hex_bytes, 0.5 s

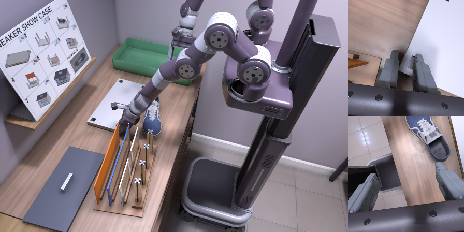R 80 713 1031, -10 90 -42, -92 7 38, 94. L -186 954 836, -52 86 3, 4 -1 100, 26. Base. Camera 993, 5 71 70, 100 -7 0

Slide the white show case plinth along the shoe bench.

8008008008008008000007D97FC7B1800800800B8F800800800
